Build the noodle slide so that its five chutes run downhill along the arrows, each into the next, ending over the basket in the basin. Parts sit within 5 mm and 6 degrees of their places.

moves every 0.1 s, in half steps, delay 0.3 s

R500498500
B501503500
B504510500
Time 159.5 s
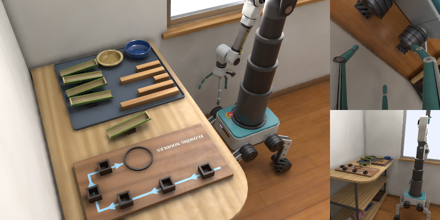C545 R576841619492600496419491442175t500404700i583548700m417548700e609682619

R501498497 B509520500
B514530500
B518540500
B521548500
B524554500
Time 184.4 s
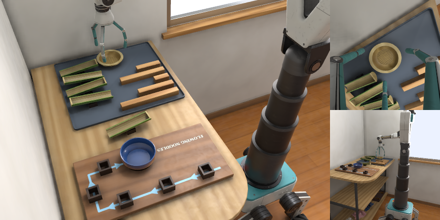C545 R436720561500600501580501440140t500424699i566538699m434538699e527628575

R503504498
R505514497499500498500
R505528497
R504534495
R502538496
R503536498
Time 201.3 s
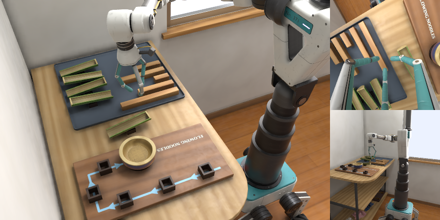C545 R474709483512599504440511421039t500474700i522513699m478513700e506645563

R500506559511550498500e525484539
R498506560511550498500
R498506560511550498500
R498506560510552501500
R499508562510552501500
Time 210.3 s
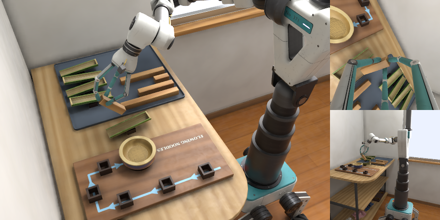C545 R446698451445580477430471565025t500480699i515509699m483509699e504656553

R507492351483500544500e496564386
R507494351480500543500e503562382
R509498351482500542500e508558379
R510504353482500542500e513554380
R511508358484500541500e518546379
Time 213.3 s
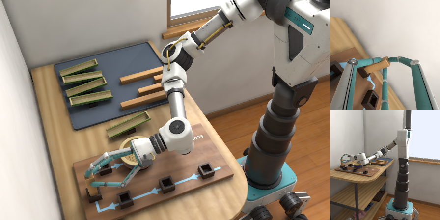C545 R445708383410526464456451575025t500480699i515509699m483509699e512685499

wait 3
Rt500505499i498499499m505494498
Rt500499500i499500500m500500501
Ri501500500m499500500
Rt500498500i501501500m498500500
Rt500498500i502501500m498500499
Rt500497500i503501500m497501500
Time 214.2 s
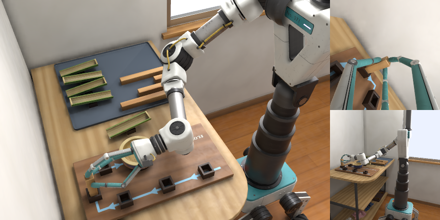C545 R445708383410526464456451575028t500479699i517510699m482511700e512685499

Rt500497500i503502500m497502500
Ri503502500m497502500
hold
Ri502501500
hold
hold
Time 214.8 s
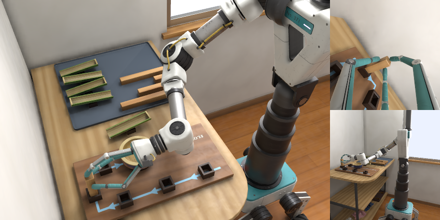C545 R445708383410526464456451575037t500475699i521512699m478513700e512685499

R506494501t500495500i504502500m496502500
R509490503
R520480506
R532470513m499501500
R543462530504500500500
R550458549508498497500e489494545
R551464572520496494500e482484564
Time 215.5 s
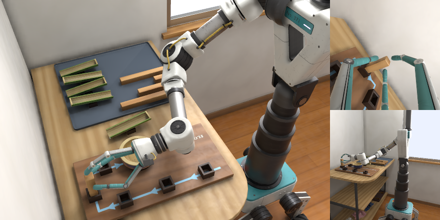C545 R446707384410526464456451575047t500470699i526515699m474515700e512685500

R547472589532492491500e476474577
R542480595541488490500e474468581
R537488595546486487500e474462581
R532494594546484487500e475458580
R531496592548482486500
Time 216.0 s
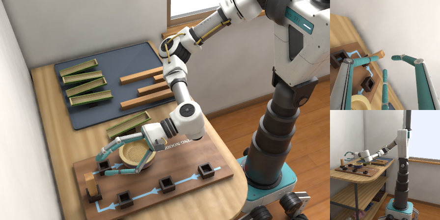C545 R455701395412533465452445568047t500470699i526515699m474515700e509683512

R528498591546480487500
R528500591545478485500
R526502593545478485500e485448581
R526504593544476484500e488442581
R525506591542476485500e491440582
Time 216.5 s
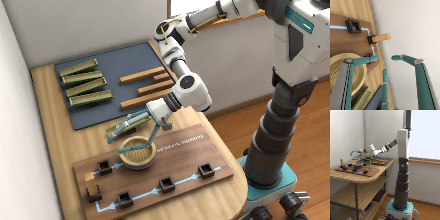C545 R462701414420551468440432542047t500470699i526515699m474515700e505674527

R525506591541474483500
R525508591541472483500
R525508591539470482500
R523508592539470482500
R523510592536468482500
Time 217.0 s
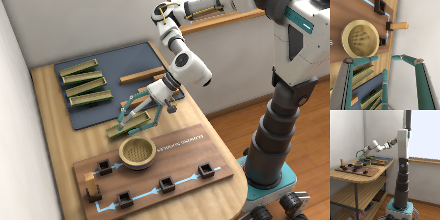C545 R467704433431567472429431511047t500470699i526515699m474515700e503664543

R522512590536468482500
R522512590535466480500e524438582
R522514590535466480500e526438578
R522514590532464479500
R522516590531464478500
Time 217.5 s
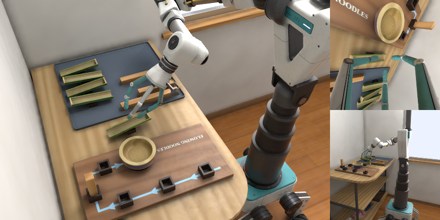C545 R472707451445581477422441478047t500470699i526515699m474515700e506653559

R521516589528464477500
R521518589526462478500
R520520587526462478500
R520522587524460478500
R521522584522462479500
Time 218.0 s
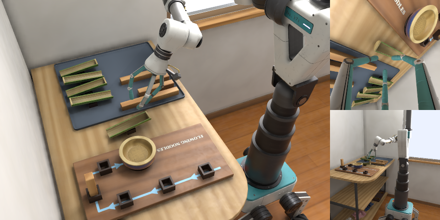C545 R477711469462591484424459449047t500470699i526515699m474515700e513643573

R520524582518466479500
R522526579515470483500
R519526566510480486500
R515526552509488492500
R510518534504494495500
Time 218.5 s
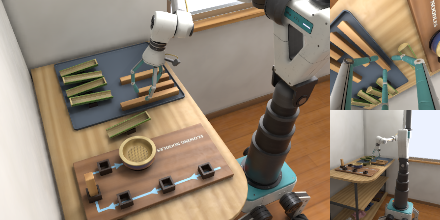C545 R481717487479597491436479426047t500470699i526515699m474515700e521638582

R507512519
hold
hold
hold
hold
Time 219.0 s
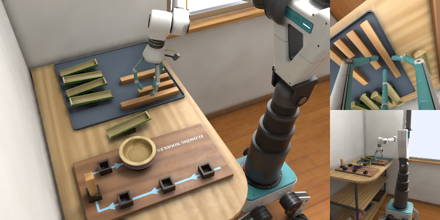C545 R484721496484599493441485421047t500470699i526515699m474515700e525637586

R503508498501500502500
R503518498
R503532498
R503538498
R504540500
R504540500
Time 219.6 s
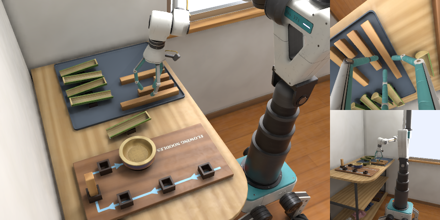C545 R484723496484598493441485421047t500470699i526515699m474515700e525638586

R503530498
R502520499
R502510499
hold
hold
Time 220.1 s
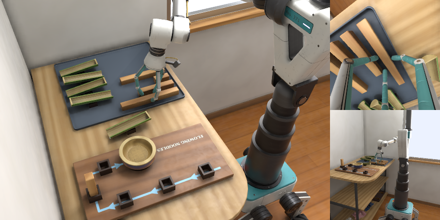C545 R484731496484598493441485421047t500470699i526515699m474515700e524640585

hold
Rt500503500i498499500m503498500
Rt500508500i493496500m507496500
Rt500502500i498499500m503498500
Rt500506498i492495498m508495497
Rt500508498i489494497m511494497
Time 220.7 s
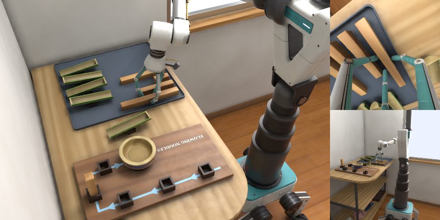C545 R484732496484598493441485421045t500471699i525514699m475514700e524640585

Rt500509498
R503496498
R503490498i489493497
R503480498i488492497m505501499
R502462499
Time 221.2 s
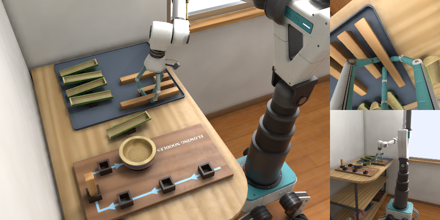C545 R484732496484598493441485421029t500480698i521513699m484507698e524640585

R502444499i489493497m506502499
R502432499i490493497
R503432501
R502446499
R503464501
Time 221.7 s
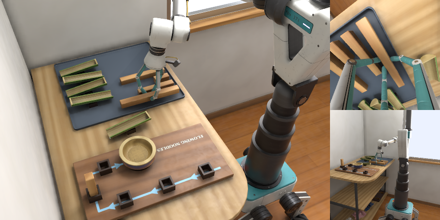C545 R484726496484598493441485421028t500480698i521512699m484507698e525638586

R503480498
hold
R503494498m506503499
hold
hold
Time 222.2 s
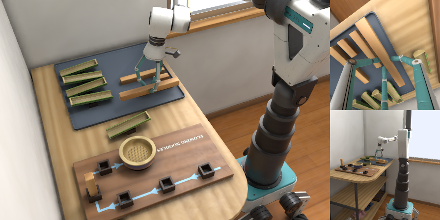C545 R484718496484598493441485421028t500480698i522512699m484507698e525636587

R506488494i489494496m505498498
R509476487e494488494
R519452467503506493500
R528434447506514487500
R532430435508524479500i490494497m505501499
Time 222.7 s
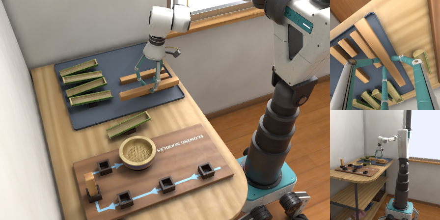C545 R484717496484598493441485421028t500481698i522512699m485507698e525636586

R531436430509530470500
R531446433509534466500
R529452434508536464500m506502499
R530458436507538462500
R532462435505538463500
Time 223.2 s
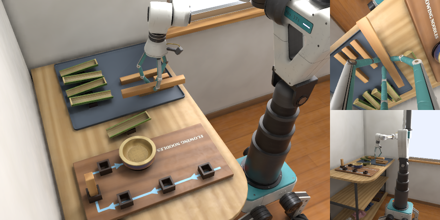C545 R490707486495600498430495428028t500481698i521512699m484506697e513634574

R532464435502538463500
R532468435501538461500
R532472435498538461500e477496460
R533474436497538462500
R533476436493538464500
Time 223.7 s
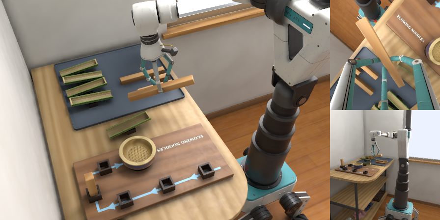C545 R497699473520598500416517448028t500481698i522512699m485506697e503633561

R534478435492538465500i490493497
R534480435489538464500
R536482437489538464500
R536484437486538464500
R537488439485538465500
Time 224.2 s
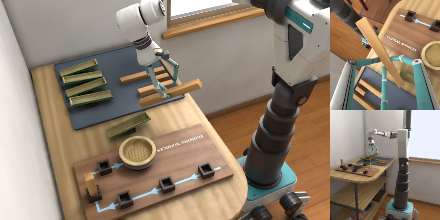C545 R504694460543590489413538470028t500481698i522512699m485506697e500634555

R536488437483538466500
R538492437481538467500
R538492437479538468500
R541494438478538469500
R541496438476538470500e522528531
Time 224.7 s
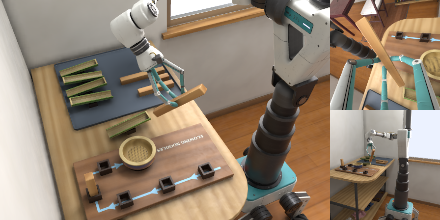C545 R512691447557576469418556487028t500481698i522512699m485506697e501639556

R543498437474540471500e524526534
R543500437473540472500
R544502436472540475500
R544502439470538476500m506502499
R546504438469538477500
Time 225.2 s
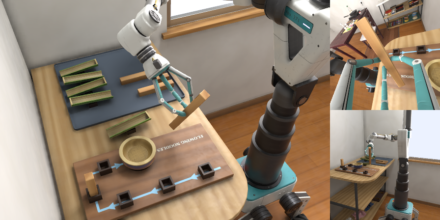C545 R520689432560557443430571497028t500481698i522512699m485506697e505644561

R546508438470538479500
R546510438469538482500
R544514436471534485500i489494497
R543516437474530488500
R538516445480522491500
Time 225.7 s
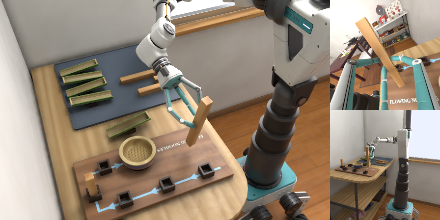C545 R527689419549534420441581499028t500481698i522512699m485507698e510652565

R532516453487514494500
R524512468
R515510479
hold
hold
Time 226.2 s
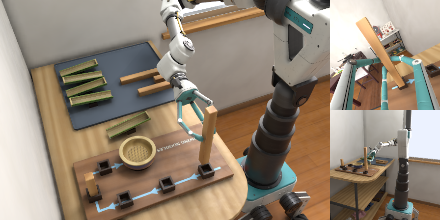C545 R533692407537519409447585496027t500481698i522513699m485507698e510659562

R505498497i489493497
hold
hold
hold
hold
R505502497
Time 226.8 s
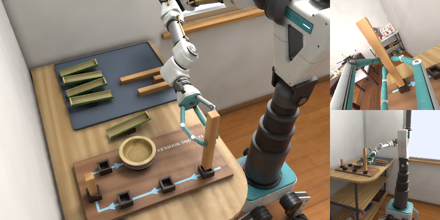C545 R534693406536518409447585495028t500481698i522513699m485507698e510660561

R505506497499502503500
R506510498
R506514498
R506520498m507502499
R505528497
R505532497
R503532498
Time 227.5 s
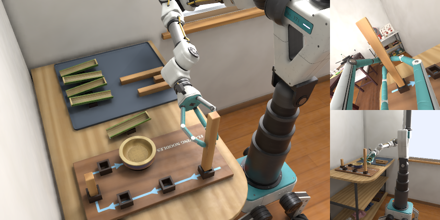C545 R534695406536518408446584495028t500481698i522513699m485507698e510661561

R504526500m507501498
R503516498
hold
R503502498
hold
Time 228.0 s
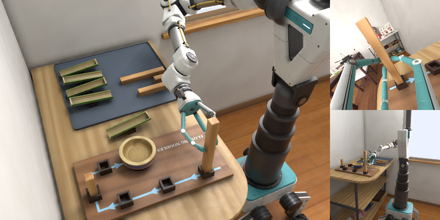C545 R534701406536518408446584496027t500482698i522513700m485507698e513666561

hold
hold
hold
Rm506502499
R505500497
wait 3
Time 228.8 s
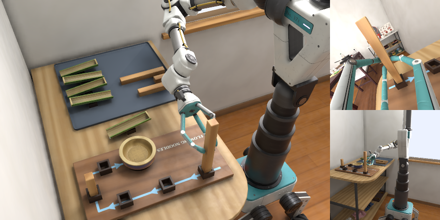C545 R534702405535518408446584496027t500481698i522512700m485507698e513666561

hold
Rt500501500i494497499m503501500
Rt500499500i499500500m500501500
Ri501501500m499501500
Rt500498500i501501500m498502500
Rt500498500i501501500m498502500
Rt500497500i502501500m497502500
Rt500493501i504503500m492506501
Rt500493501i503502499m492506501
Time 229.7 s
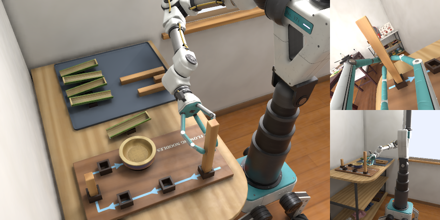C545 R534702405535518408446584496031t500480698i525513700m484507698e513666560

Rt500494501i500501499m493505501
Rt500497501m497503501
Ri499500500
Rt500499500
hold
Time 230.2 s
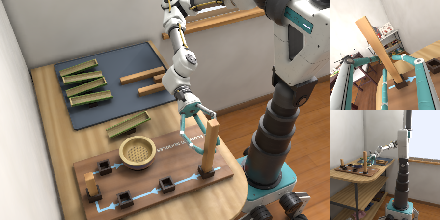C545 R534702405535518408446584496047t500471699i527515699m475514699e513666560

hold
R502496503
R499494510
R495490525
R487486539e526492540
R478482559503500501500e531480556
R471480578509498499500e533462567
R464482592521498499500e525434572
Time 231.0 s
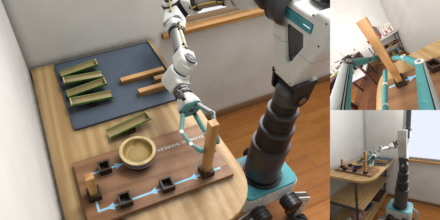C545 R534701407535518408446584496048t500470699i527515699m474515699e515666563

R459486602534498497500
R455490605546498497500
R455494605550498496500
R456496602553500497500
R458500601553502497500
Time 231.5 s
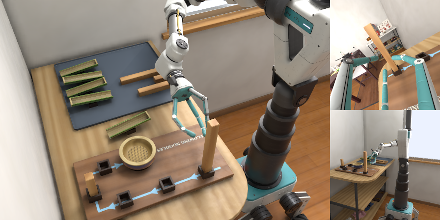C545 R527699424536528411447585505048t500470699i527515699m474515699e519653576

R457504599554504499500
R457506599554504499500
R457508599552506500500
R456510597553506502500
R456512597553508502500m499500500
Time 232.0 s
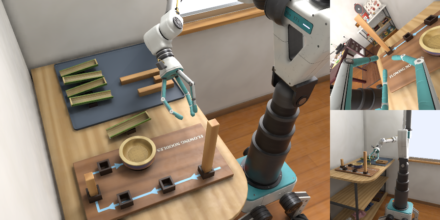C545 R518701445537556426449579534048t500470699i527515699m474515699e523640584

R457514596554508503500
R459516595553510504500
R459518595552510507500
R461518594552512507500e498482501
R461520594553512509500e496490498
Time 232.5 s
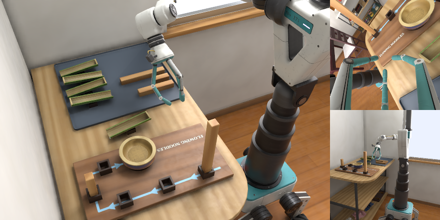C545 R509705466533579448451562562048t500470699i527515699m474515699e524636586

R461522594551512510500e495492496
R459526592550512511500e494498494
R461528591550512511500
R462530589548512512500
R465532582544512512500
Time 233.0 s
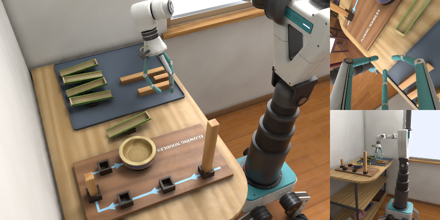C545 R500711487526593475455534582048t500470699i527515699m473515699e524634585

R469532577536510512500
R474532564525506510500
R482528550516504506500
R490520533
R495512518
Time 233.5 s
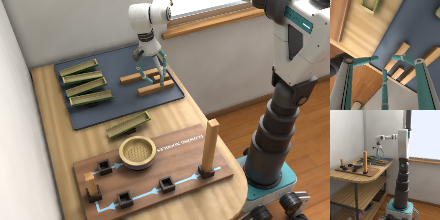C545 R492718505518598502460506592048t500470699i527515699m473515699e523635584

hold
hold
hold
hold
R504508500
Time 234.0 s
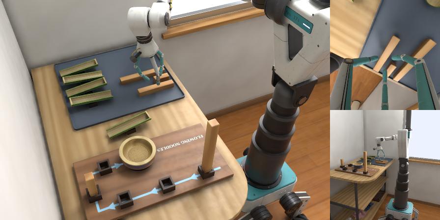C545 R490721511516598506461501592048t500470699i527515699m473515699e524636585

R504518500
R504530500501500502500
R502536499
R502540499
R503540498
R504530500
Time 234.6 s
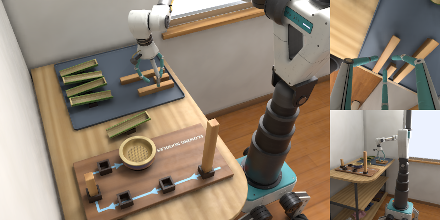C545 R490725512516599507461500592048t500470699i527515699m473515699e523637585

R503520498
hold
hold
hold
hold
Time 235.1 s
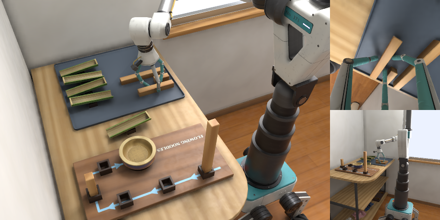C545 R490732512516599507461500592048t500470699i527515699m473515699e523639584

hold
hold
hold
R500496500
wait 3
Rt500502500i498499500m502499500
Rt500507500i493496500m507496500
Rt500501500i498499500m502499500
Rt500505499i493496498m508496498
